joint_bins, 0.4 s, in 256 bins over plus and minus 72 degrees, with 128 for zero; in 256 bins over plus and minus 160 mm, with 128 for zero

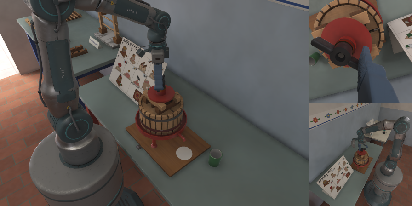R joints -5 2 118 0 60 37, 428 35 331, 0 -1 -100, 52 85 -1, 90. Torso joints 102. Base. Camera -19 -645 904, 40 63 -66, 84 -55 -2

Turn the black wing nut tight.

142 133 122 128 129 114 254 128 128 128 128
